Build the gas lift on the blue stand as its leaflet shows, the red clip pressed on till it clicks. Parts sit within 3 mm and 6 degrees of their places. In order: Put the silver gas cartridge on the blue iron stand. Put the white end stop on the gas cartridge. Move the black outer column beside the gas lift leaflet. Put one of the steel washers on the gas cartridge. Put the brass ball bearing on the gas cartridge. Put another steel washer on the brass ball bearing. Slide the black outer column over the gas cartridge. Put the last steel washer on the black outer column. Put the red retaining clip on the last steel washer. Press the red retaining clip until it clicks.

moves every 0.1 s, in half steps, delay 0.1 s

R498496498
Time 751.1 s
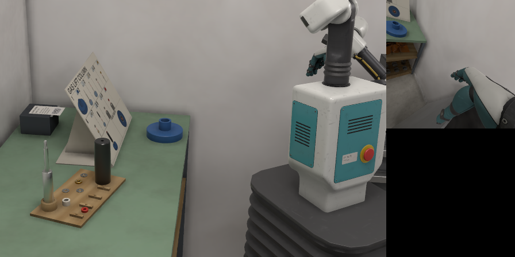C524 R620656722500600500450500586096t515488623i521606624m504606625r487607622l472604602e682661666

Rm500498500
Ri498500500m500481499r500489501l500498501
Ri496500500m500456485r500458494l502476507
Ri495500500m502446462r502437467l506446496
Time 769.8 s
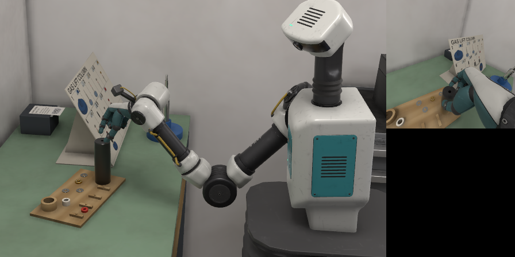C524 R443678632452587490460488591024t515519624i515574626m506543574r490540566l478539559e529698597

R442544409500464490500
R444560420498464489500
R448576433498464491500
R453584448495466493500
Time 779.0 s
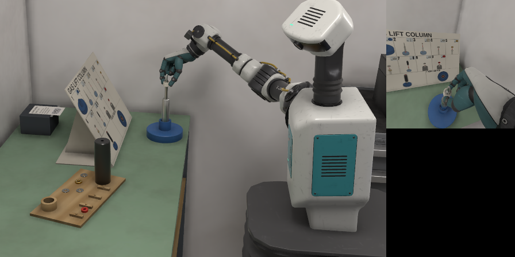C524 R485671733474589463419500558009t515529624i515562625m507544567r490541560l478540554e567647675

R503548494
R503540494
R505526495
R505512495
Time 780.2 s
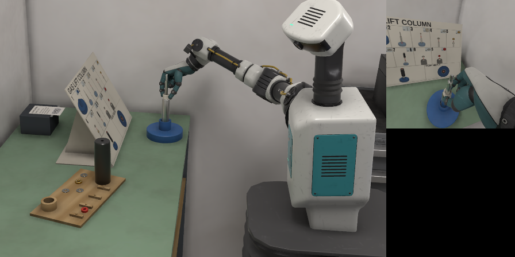C524 R485682733474589463419500558010t515529624i515563626m507544567r490541560l478540554e570649675

Ri500503499
Ri500503500m500500502r500500502l500500501
Ri500502500m500499503r500499503l501499502
Ri500502500m500498504r500499504l501499503
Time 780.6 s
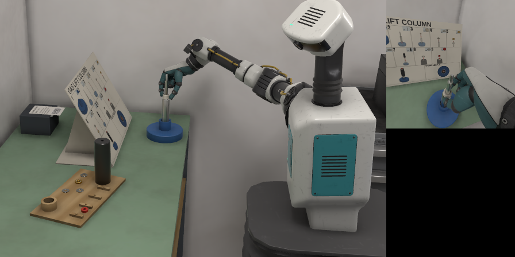C524 R485682733474589463419500558015t515525624i515566625m507544567r490541560l478540554e570649675

R508492502t500494500i500507500m499499504l501499503
R516484513r500500502l500500502
R524476523502500498500r500500502l500500502
R529472530m500501502
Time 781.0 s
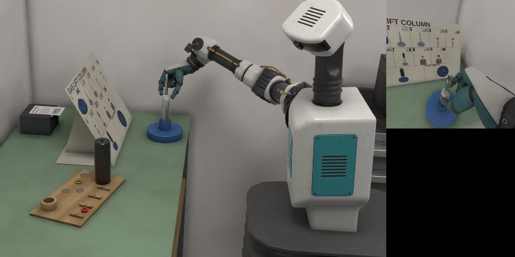C524 R486681734474589463419500558022t515521624i515573625m506543572r490540564l479539558e568649675

R529472530504500499500
R526476525
R521482516502500498500
R512488502500500498500
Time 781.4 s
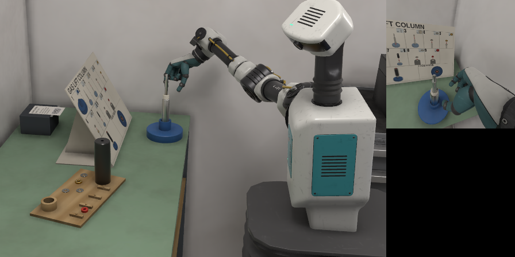C524 R490677741474590465419499558025t515519624i515574625m506543574r490540566l479539559e559645673

hold
hold
hold
hold
hold
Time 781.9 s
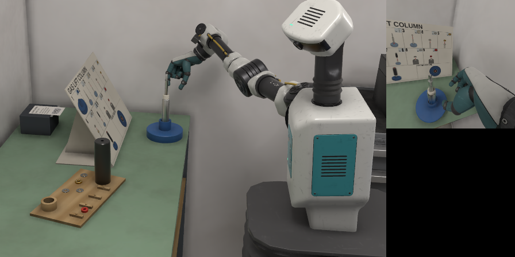C524 R492676743475590465419500558025t515519624i515574625m506543574r490540566l479539559e554642672

Rt500495501i500506501m500500507
Rt500485501i501515501m499508527
Rt500475500i504522500m498534545
Rt500475498i507523498m499555540
R504496491t500483497i505514498m501549521
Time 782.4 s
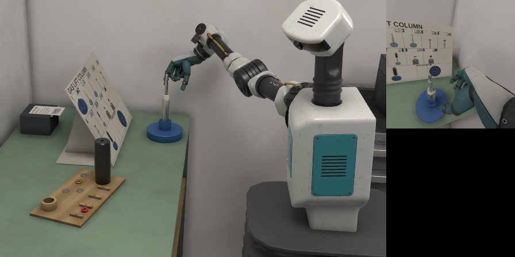C524 R492676743475590465419500558052t515505626i517590626m505553604r490540566l479539559e554642672

Ri504508498m502531504
hold
Rm501506500
Rm500502500
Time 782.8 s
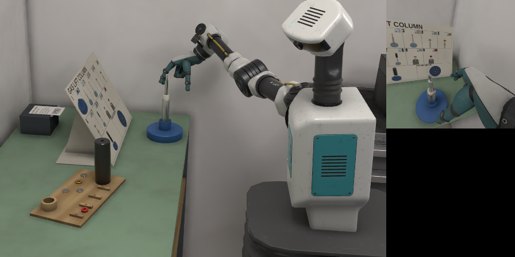C524 R492676743475590465419500558096t515488623i523605624m506603625r490540566l479539559e554642672

hold
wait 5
R493482482502500498500t500516501i500485501m500488500
R481466470505498495500
R467448451510496492500t500508501i500493501m500488500
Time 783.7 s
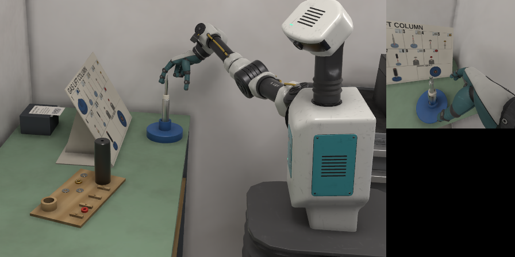C524 R491674742476591466419500558086t515497624i523596625m506599625r490540566l479539559e555643672

R455436436510496490500t500503500i500497500m500495500
R447442418512496488500m500496500
R441454405512494490500
R441476397512494490500m500499500
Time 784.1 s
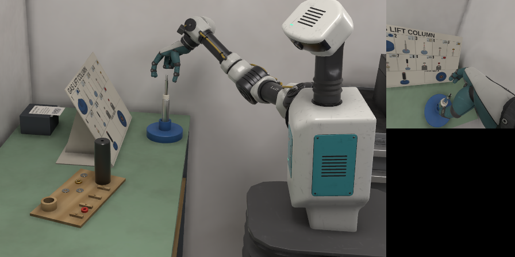C524 R481664730484595473417502556073t515503624i523591625m506591625r490540566l479539559e557648672

R443488393510496490500
R444502389508496491500
R446508390507496493500
R450512388509496494500
